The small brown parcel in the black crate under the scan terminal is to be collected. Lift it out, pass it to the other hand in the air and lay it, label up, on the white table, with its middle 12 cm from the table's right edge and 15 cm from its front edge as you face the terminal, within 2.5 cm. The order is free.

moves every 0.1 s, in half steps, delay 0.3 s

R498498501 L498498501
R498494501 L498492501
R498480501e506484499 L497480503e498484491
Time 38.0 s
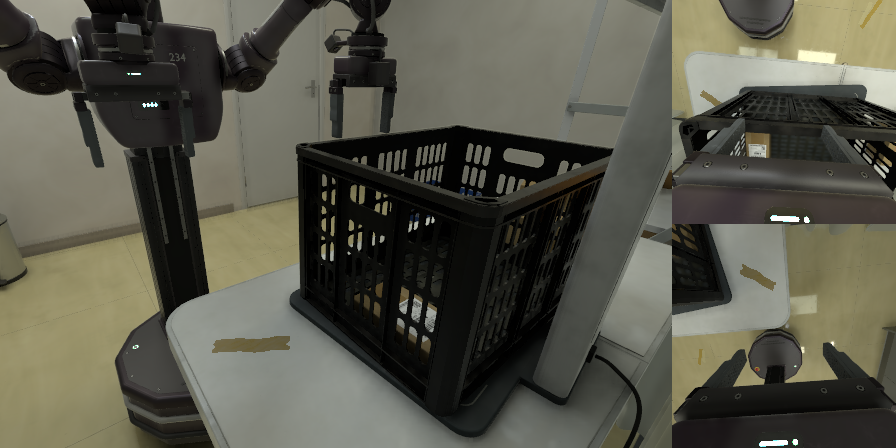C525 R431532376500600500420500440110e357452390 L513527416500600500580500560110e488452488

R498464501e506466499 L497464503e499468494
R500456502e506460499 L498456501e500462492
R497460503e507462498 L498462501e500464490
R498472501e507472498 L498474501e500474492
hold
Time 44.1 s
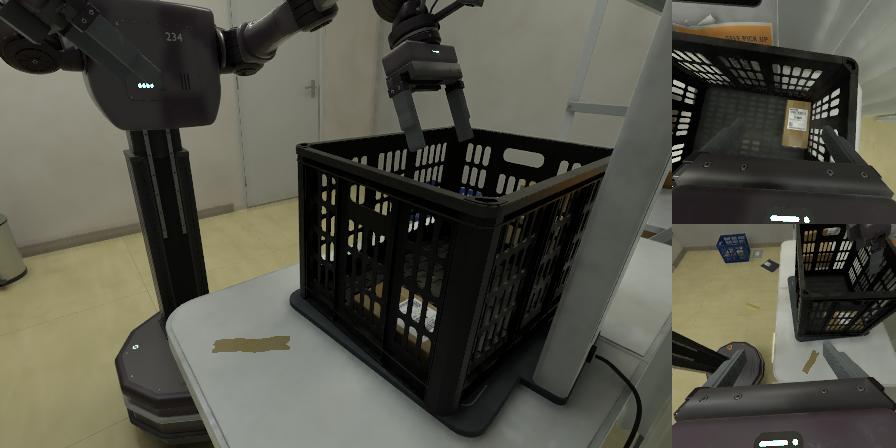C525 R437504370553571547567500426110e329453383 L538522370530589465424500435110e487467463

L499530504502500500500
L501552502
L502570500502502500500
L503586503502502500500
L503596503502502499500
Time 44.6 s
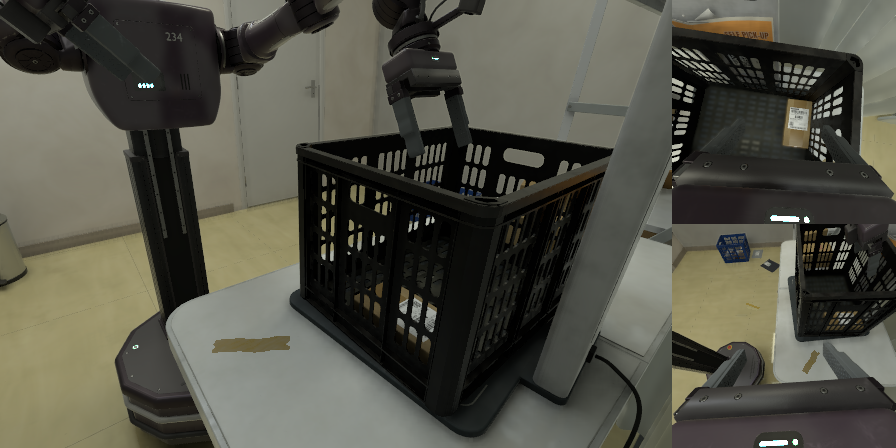C525 R437504370553571547567500426110e329453383 L538526370530589466424500435110e487469463

L503600505
L501598504500502500500
L501598506500504500500
L500596508
L498588510500502498500
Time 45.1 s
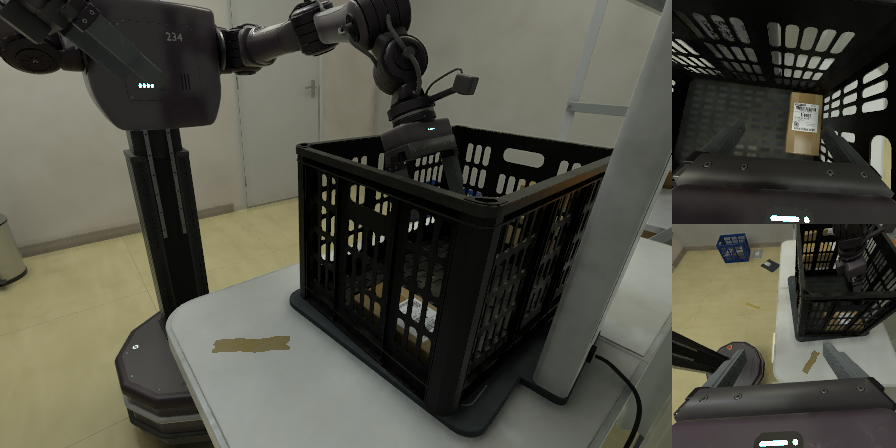C525 R437504370553571547567500426110e329453383 L539550369530590467423502436110e489480461

L496576509
L496554507
L498534508
L496514507500502500500
hold
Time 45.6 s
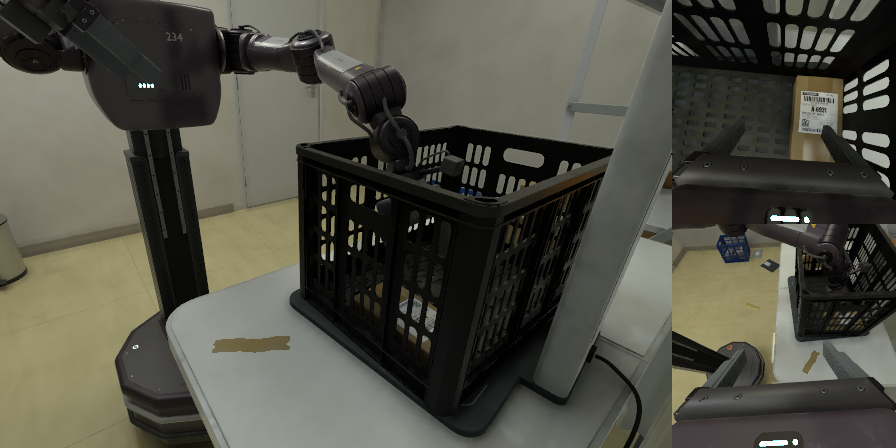C525 R437504370553571547567500426110e329453383 L540576370530590467422503438110e488494459

L499496506
hold
hold
hold
hold
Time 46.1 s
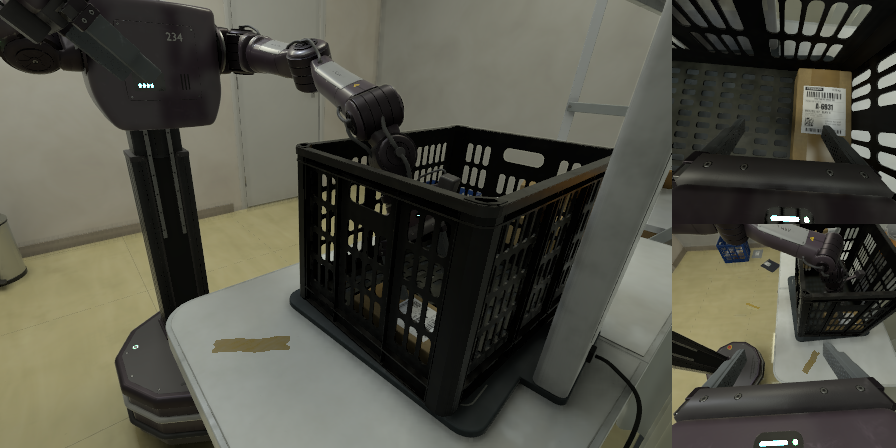C525 R437504370553571547567500426110e329453383 L540581370529590467421503438110e486498458

L496496509
hold
hold
hold
hold
L499506506
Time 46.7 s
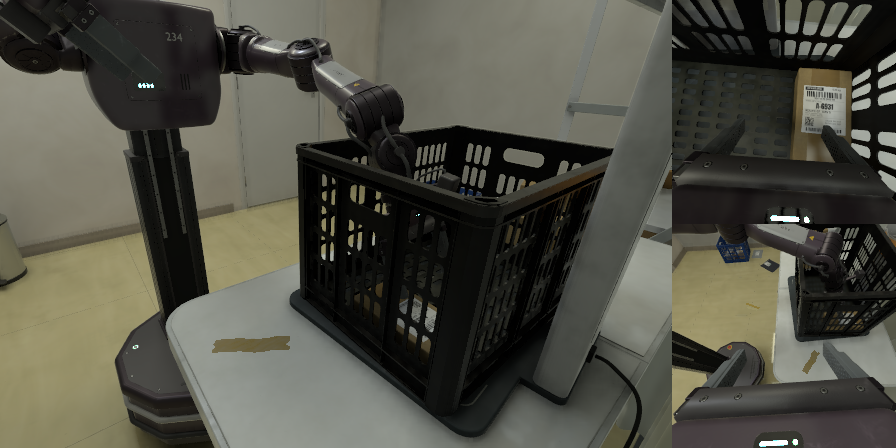C525 R437504370553571547567500426110e329453383 L540580370530590467422503438110e487497459

L498516508500500498500
L496522507
L498522508
L498520508
R502500500 L498516510
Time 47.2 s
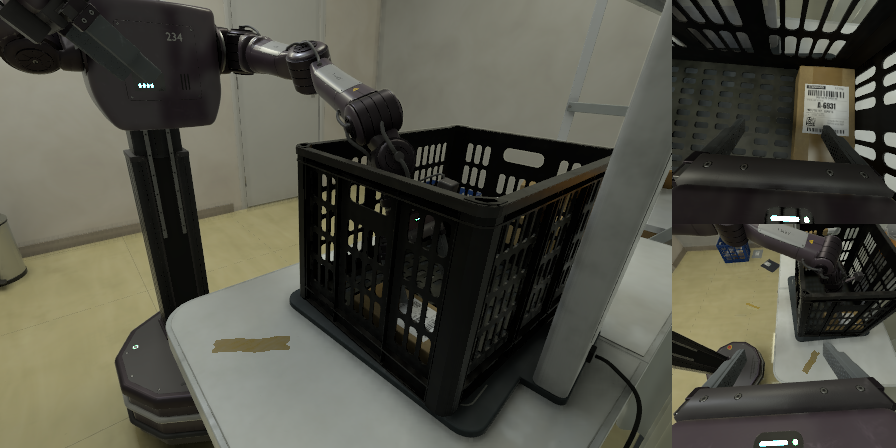C525 R437504370553571547567500426110e329453383 L540583370530590467421504438110e486499458

L495512519506498499500
L493512531510498502500
L489514547515500508500
L485512562518502511500
L483510570520502511500
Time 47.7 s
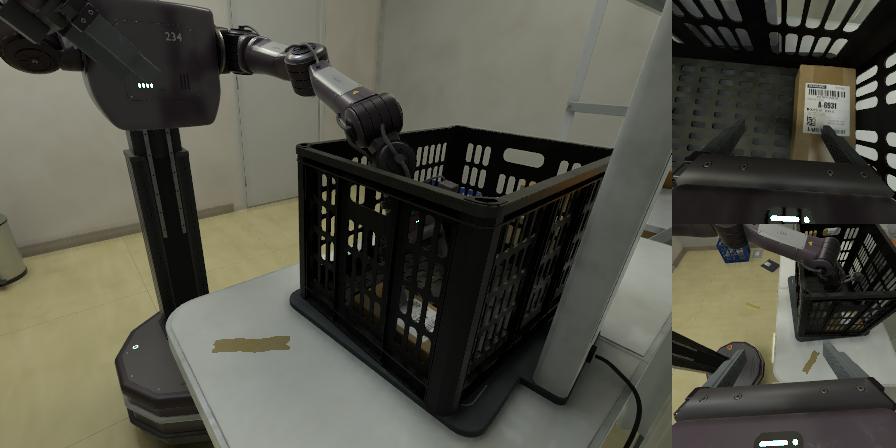C525 R437504370553571547567500426110e330453383 L539583371529590467422502438110e486500458

L485510572521502513500
L485508572521502513500
L485506570520500513500
L484504566520500513500
L486502560518502512500
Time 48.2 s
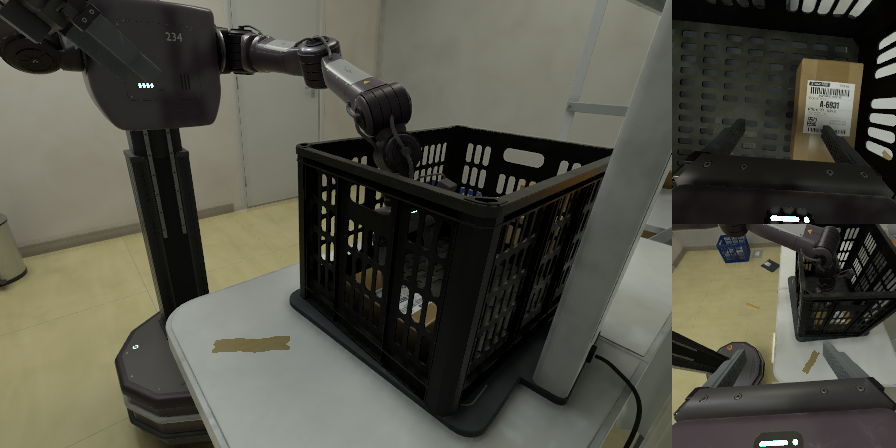C525 R437503371553571547567500426110e329453383 L536584385517596479421500439110e492496463

L489500547514502510500
L492500535509500506500
L493498519
L496498509502500500500
L497498505
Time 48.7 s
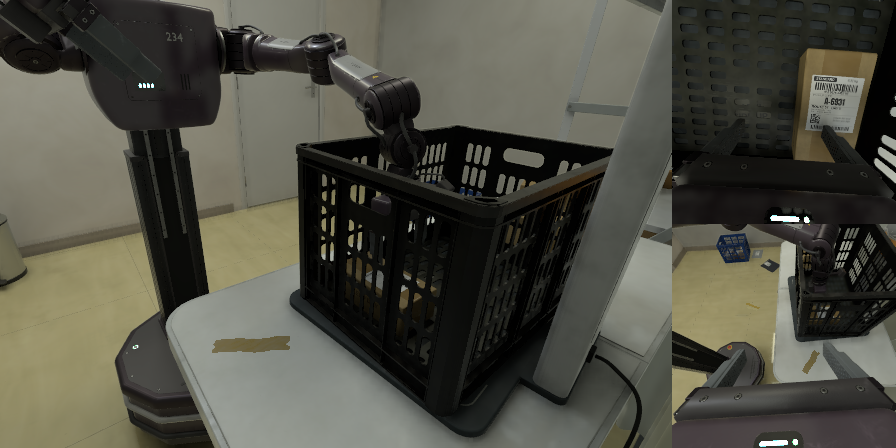C525 R437504370553571547567500426110e329453383 L533584398505600492421500439110e495494467

hold
L497498503
L491490494
L482484481498500500500
L466486463497498497500
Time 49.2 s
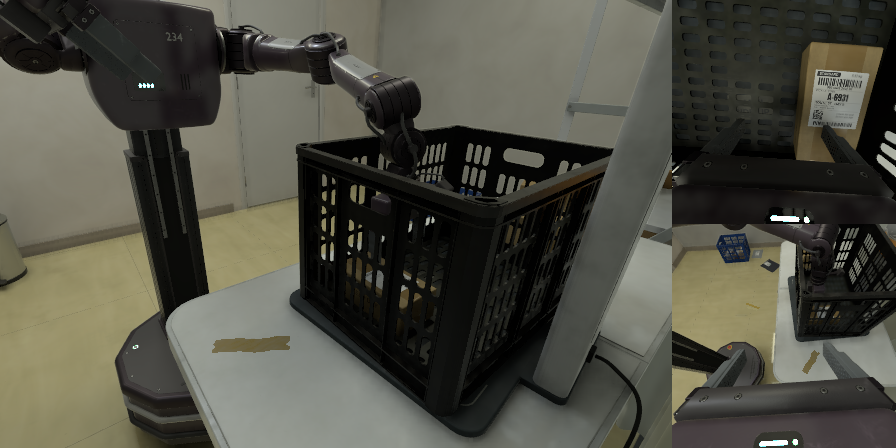C525 R437503370553571547567500426110e329453383 L533584399505600494421500439110e495494467

L453492448495498495500
L452496449497498495500
L464498462497498497500
L483508486
L499518506500500500497
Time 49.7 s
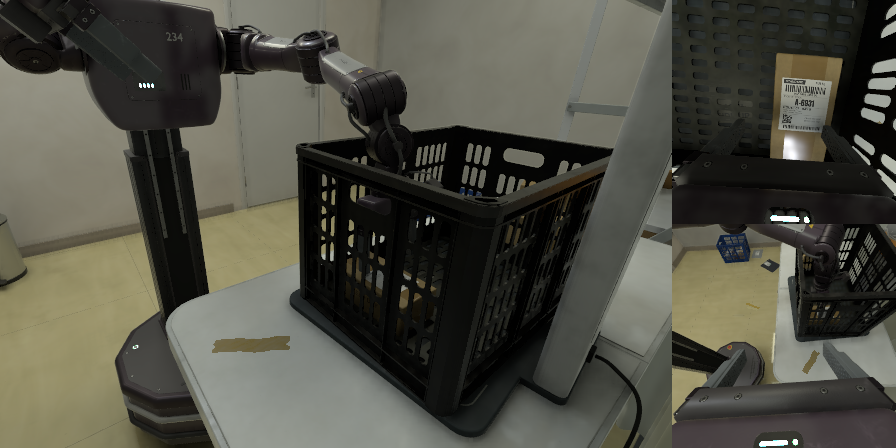C525 R437503370553571547567500426110e329453383 L525582389507599491421500438110e491493462

L503530511500500500500
L498534508
L496532507
L499522506500500500497
L497510505
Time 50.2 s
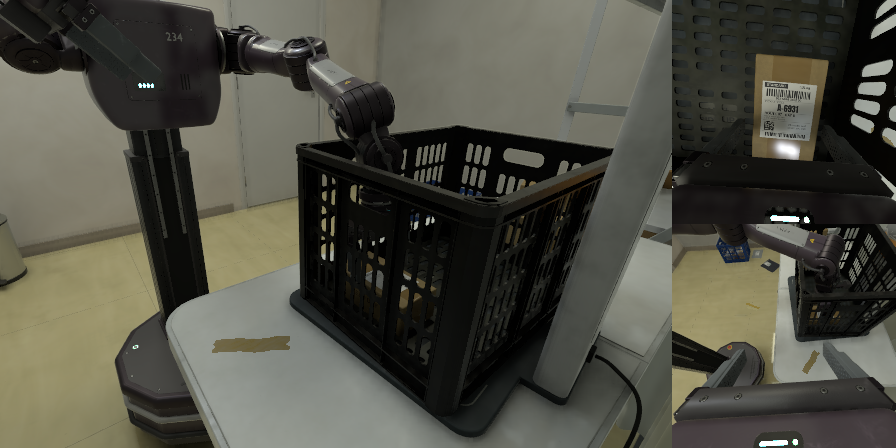C525 R437503370553571547567500426110e329453383 L523587385508599491422500438109e485497457

L496500507498500500497
hold
L500498510500500500497
hold
L494498507500500500497
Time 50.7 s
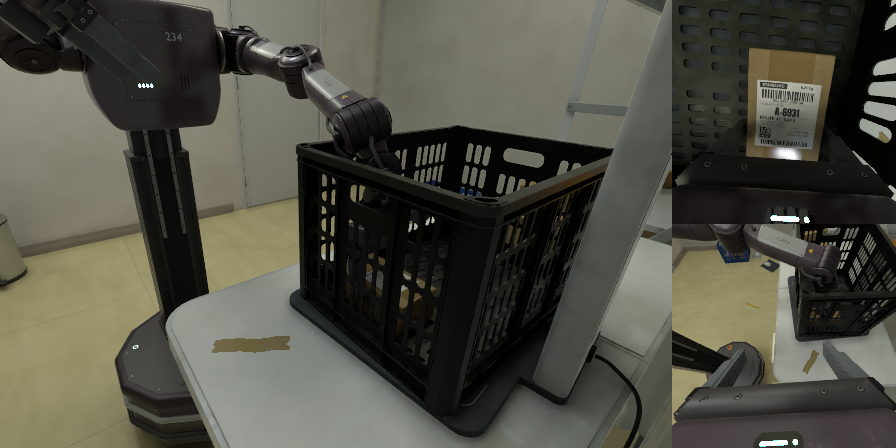C525 R437504370553571547567500426110e329453383 L522592385508599490422500438101e483501455

hold
L498496508500500500497
hold
L496498507498500500497
hold
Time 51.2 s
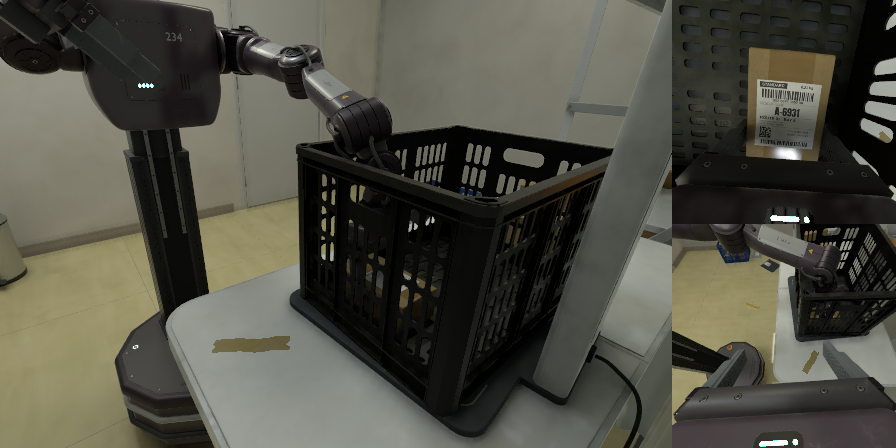C525 R437504370553571547567500426110e329453383 L523592385508599491422500438092e482501455

L496498507500500500500
hold
hold
L498482510
L500462510
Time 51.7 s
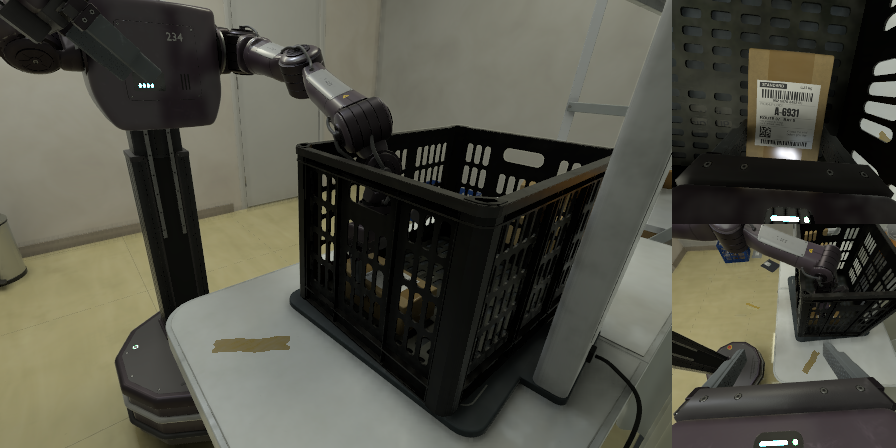C525 R437503370553571547567500426110e329453383 L523592385508599490421500438092e483501455

L506436510
L509416506498504501500
L519404498493512502500
L526402494491518502500
L528400494491520502500
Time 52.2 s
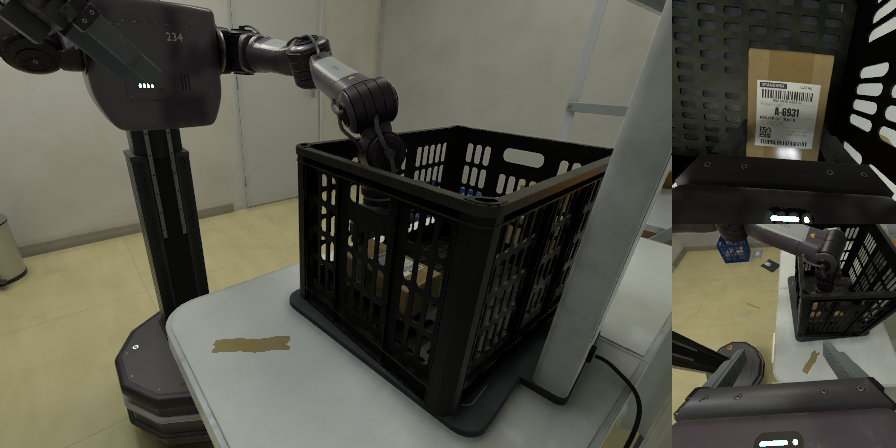C525 R437504370552571547567500426110e329453383 L524582386508599490421500438092e486496458

L528398496489522502500
L523396499489524502500e487456495
L521396505490524500500e490454500
L516394510490526498500e491456502
L511396513490526498500e492456506
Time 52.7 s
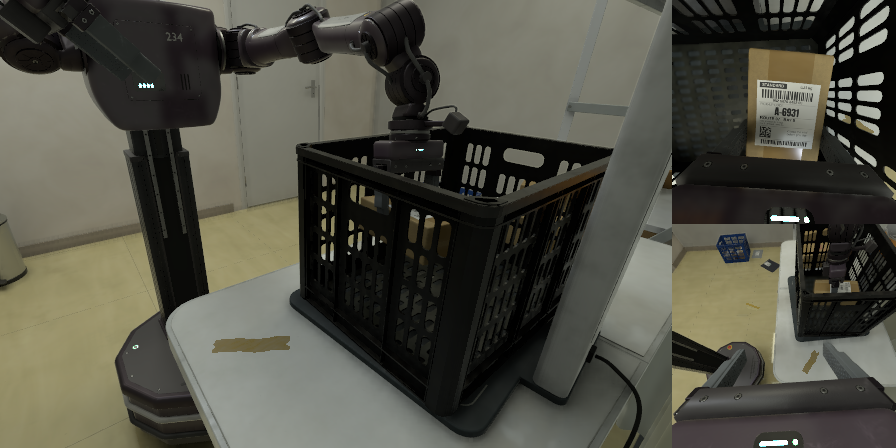C525 R437504370553571547567500426110e329453383 L532555383503598481411494454092e487483459

L505396515491528496500
L496398518493530494500
L483400519493532494500
L470408515494534492500
L454422510496534493500
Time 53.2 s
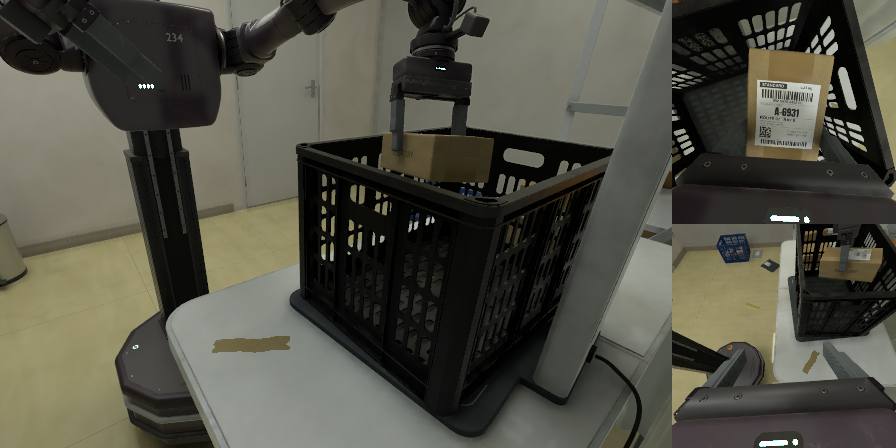C525 R437504370553571547567500426110e329454383 L536525384499596472402493480092e486468462

L443438505498534493500
L432452502499534494500
L421462502502534492500
L411474503504534493500
L404484508503534495500
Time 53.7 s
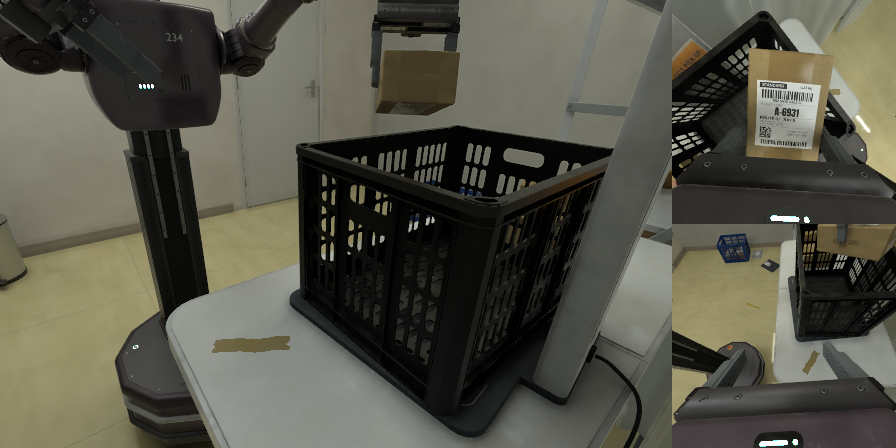C525 R437503370553571547567500426110e329453383 L525504385496595469401500513092e484452469

L400492513503534495500
L397500516503532495500
L395508518505528495500e490480514
L396512520509526496500
L398524521511526497500
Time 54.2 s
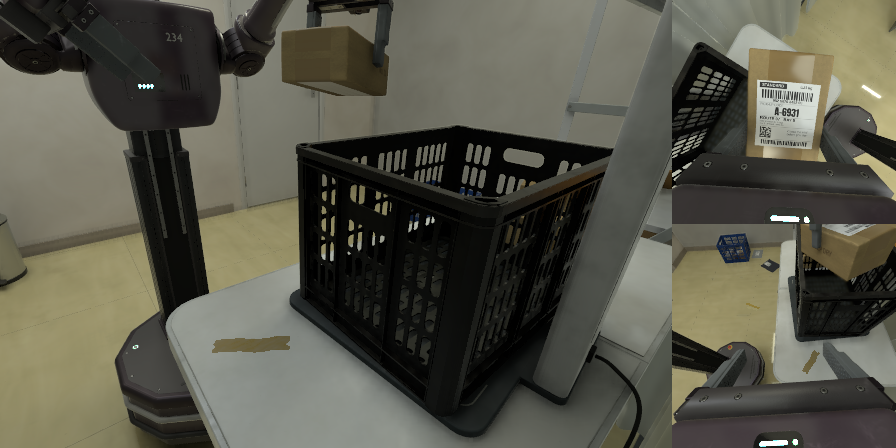C525 R437504370553571547567500426110e329453383 L499499386493596475411505545092e481443477

L403534518511526498500
L414544516510524500500
L424548515508520500500
L446540512506514499500
L465524510504510499500
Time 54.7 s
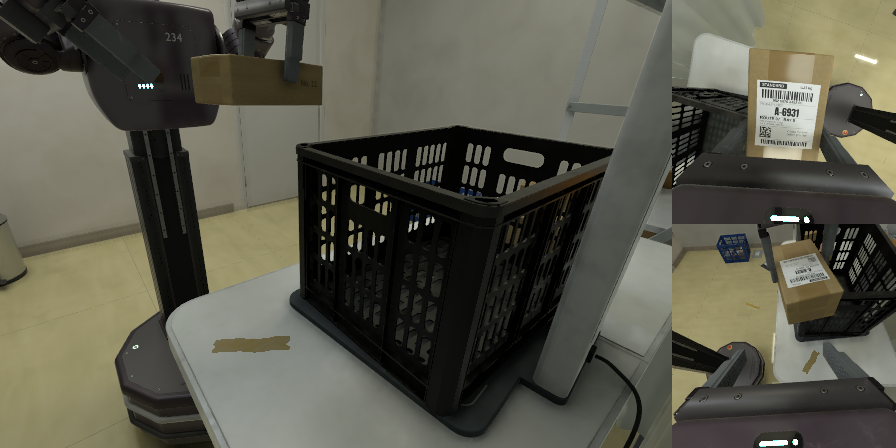C525 R437504370553571547567500426110e330453383 L472506390491599485425503566092e479439479

L482510506
hold
L501498504500500502500
hold
hold
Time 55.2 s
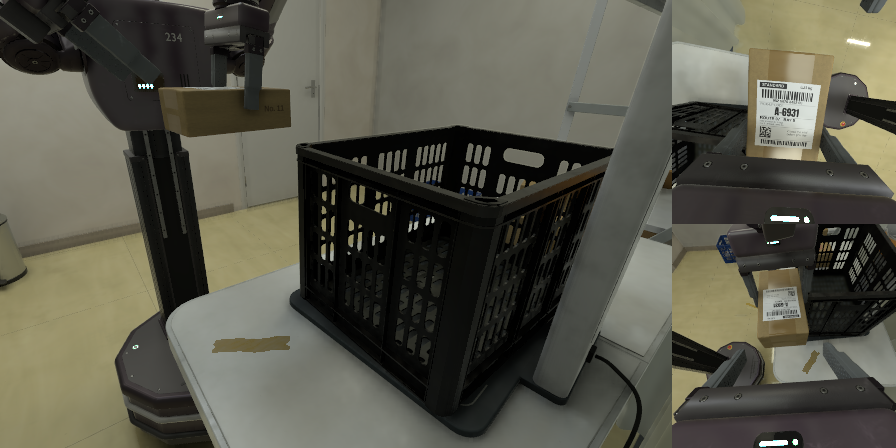C525 R437504370553571547567500426110e330453383 L460514392491599491433501574092e477440475

hold
L501498502
L502498500
L502498500
hold
hold
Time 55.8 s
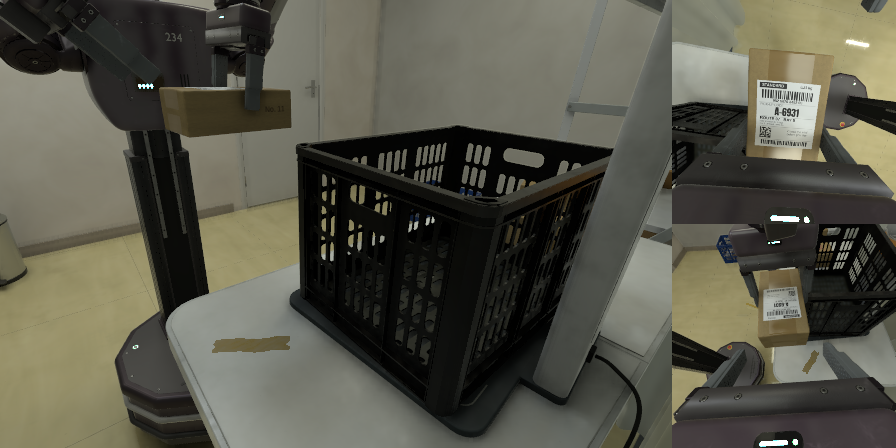C525 R437504370553571547567500426110e330453383 L461514392491599491433500574092e478441475

R509502513
R522508522
R537516536e527502492
R549520545
R552524548500500500500
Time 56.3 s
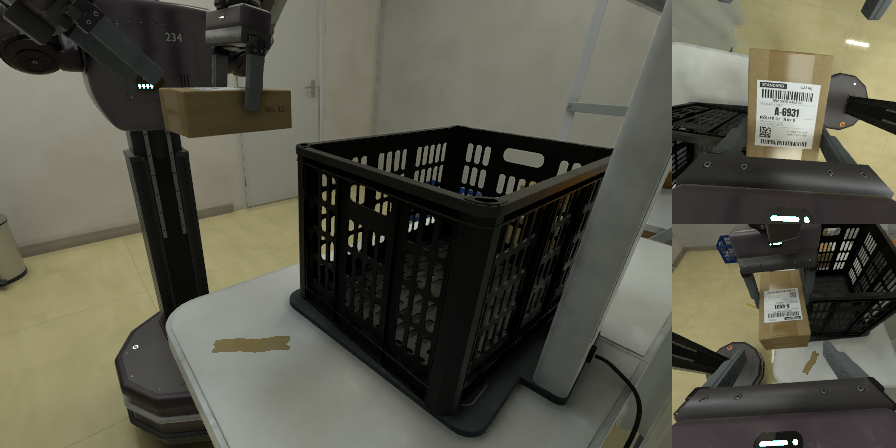C525 R438504372553571547567500426110e330454383 L461514391491599491433500574092e477441474

R549528545500500500497
R542530539
R535530535500500500500
R526526527500500500497
R518520521
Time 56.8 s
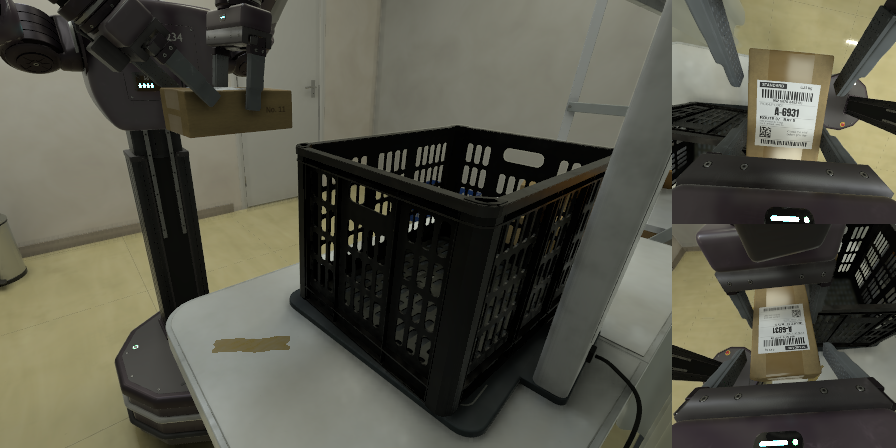C525 R451511383552571547567500426110e337456380 L461514391491599491433500574092e477441474

R509510513500500500497
hold
R500498502500500500497
hold
R499498504500500500497
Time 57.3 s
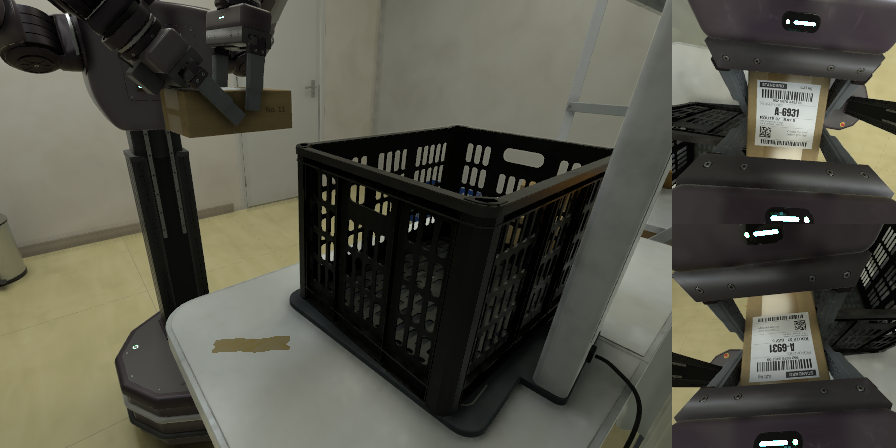C525 R457517388552571548567501426101e343458378 L461514391491599491433500574092e477441474

hold
R499498504500500500497
hold
R500498502500500500497
hold
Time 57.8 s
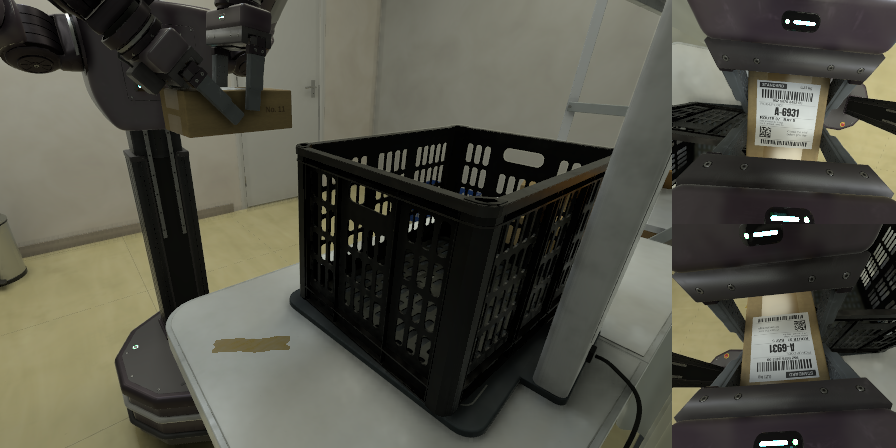C525 R457517388552571548567501426092e343458378 L461514391491599491433500574092e477441474

hold
L501498504500500500519
hold
hold
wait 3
R499496504498500500496
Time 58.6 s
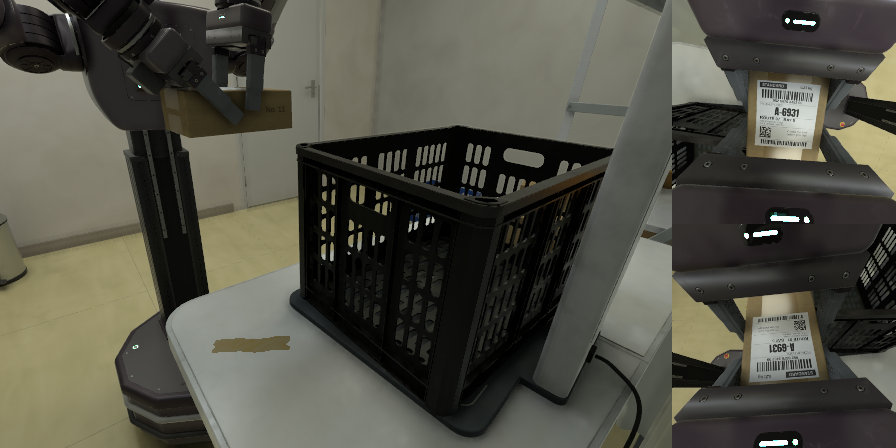C525 R457517388552571548567501426092e343458378 L461514391490599491433500574091e477441474

R499498504498500500508
hold
hold
hold
L504492507
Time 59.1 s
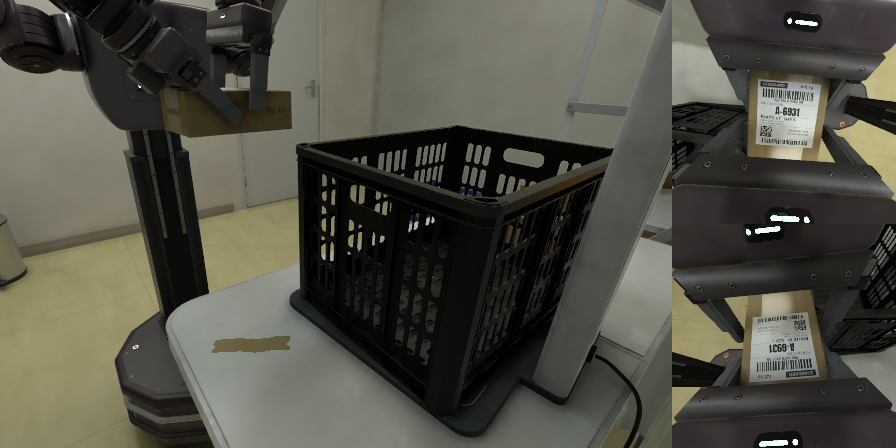C525 R456517388552571547567500426092e343458378 L461514391490599491433500574110e477441474

L509482513
R493504496500502498500 L521468524
R484516488500504498500e490506498 L533458535497500503500
R479536474502516499500e477516494 L543456543492500506500
R480554464502532499500 L553462552489500510500
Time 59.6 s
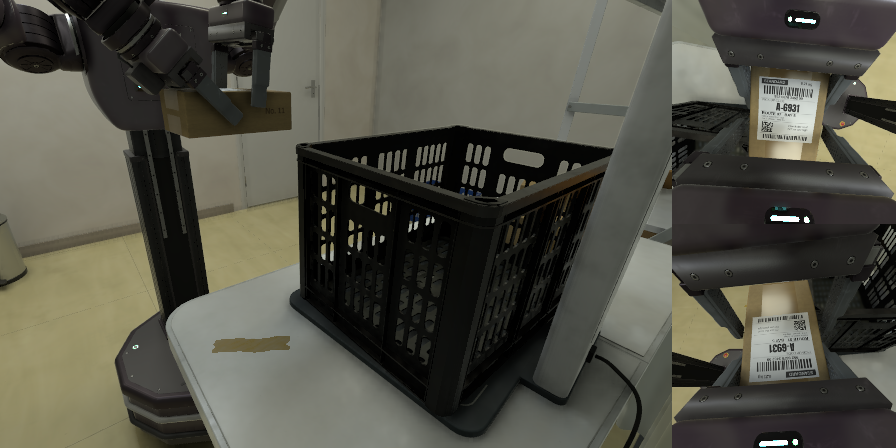C525 R456517387552571547567500426092e343458378 L462512392490599491433500574110e477440476

R486568464500544498500 L553470552489500512500
R494574466500552500500 L548474547491500512500
R499578469500554500500 L537480536493500511500
R504580474498554500500e500532492 L523486524494500507500
R509582480498554501500e517526490 L511492513
